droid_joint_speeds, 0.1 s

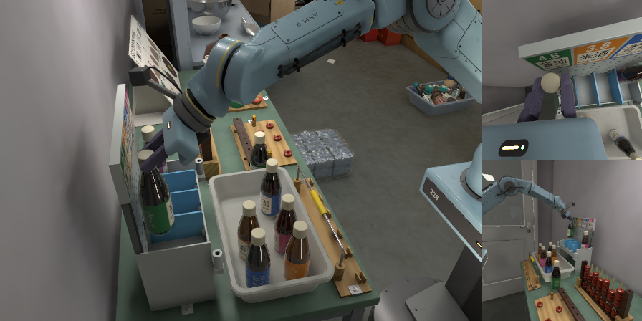R joints 10 45 25 65 144 -30 39, 835 29 365, 77 0 -64, 0 -100 1, 27. Torso joints 574. Base. Camera 781 545 726, -15 -78 -61, -98 20 -2

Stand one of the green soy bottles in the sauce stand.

[-0.02, 0.04, -0.03, 0.00, -0.04, 0.05, 0.01, 0.73, 0.000, 0.000, 0.000, 0.00]
